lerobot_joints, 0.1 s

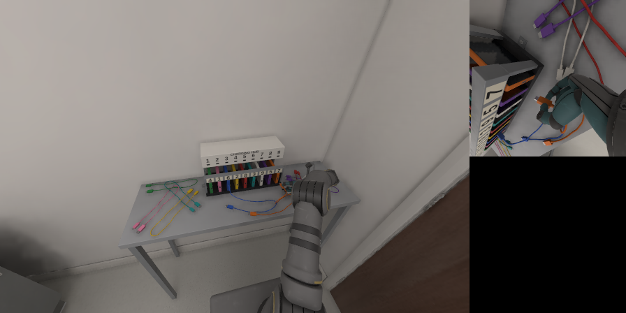R joints 27 55 -28 71 68 88 31, 513 -201 916, 33 94 -11, 20 -18 -96, 3, tips 15 27 90, 15 49 92, 5 37 53. Torso joints 516. Base. Camera 25 140 1504, 79 -17 -59, -21 -98 0
{"j1.pos": 27.4, "j2.pos": 54.8, "j3.pos": -28.2, "j4.pos": 71.5, "j5.pos": 68.0, "j6.pos": 88.3, "j7.pos": 30.6, "grip.pos": 4, "thumb_x.pos": 15.0, "thumb_y.pos": 27.5, "thumb_z.pos": 90.5, "index_x.pos": 15.2, "index_y.pos": 48.7, "index_z.pos": 92.1, "middle_x.pos": 5.3, "middle_y.pos": 37.5, "middle_z.pos": 52.9, "t1.pos": 515.8, "forward.pos": 0.0, "left.pos": 0.0, "turn_left.pos": 0.0}

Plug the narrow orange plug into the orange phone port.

{"j1.pos": 27.5, "j2.pos": 55.2, "j3.pos": -27.9, "j4.pos": 71.7, "j5.pos": 69.4, "j6.pos": 89.0, "j7.pos": 39.2, "grip.pos": 1, "thumb_x.pos": 15.9, "thumb_y.pos": 35.5, "thumb_z.pos": 87.2, "index_x.pos": 16.7, "index_y.pos": 40.6, "index_z.pos": 87.9, "middle_x.pos": 5.3, "middle_y.pos": 37.5, "middle_z.pos": 52.8, "t1.pos": 515.8, "forward.pos": 0.0, "left.pos": 0.1, "turn_left.pos": 0.0}
